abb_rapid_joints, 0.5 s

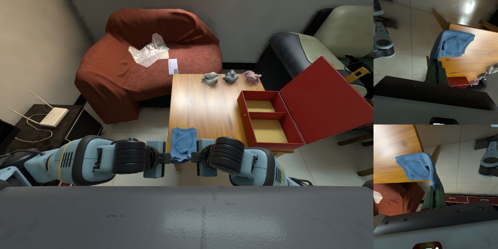R joints 54 21 -55 134 28 -102 -21, 351 -32 736, 24 31 -92, -97 0 -25, 4. L joints 76 39 -76 138 39 -85 -3, 349 70 735, 25 -31 -92, 97 -1 26, 4. Torso joints 333. Base. Head 0 58. Camera 207 0 1219, 53 0 -85, 0 -100 0
T_ROB_R: MoveAbsJ [54.1,21.4,-54.8,134.1,28.4,-102.2,-21.3], vmax, fine, tool0;
T_ROB_R: g_MoveTo 4.0;
T_ROB_L: MoveAbsJ [76.4,38.8,-76.3,138.0,39.3,-85.1,-3.5], vmax, fine, tool0;
T_ROB_L: g_MoveTo 4.2;
Set_torso [333.0];
Set_base [0.0,0.0,0.0];
Set_head [0.0,58.1];

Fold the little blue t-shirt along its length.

T_ROB_R: MoveAbsJ [60.6,18.2,-47.8,121.8,40.4,-102.7,-26.2], vmax, fine, tool0;
T_ROB_R: g_MoveTo 0.0;
T_ROB_L: MoveAbsJ [81.7,37.2,-71.4,125.7,54.8,-81.9,-11.8], vmax, fine, tool0;
T_ROB_L: g_MoveTo 5.4;
Set_torso [330.9];
Set_base [0.1,0.1,0.0];
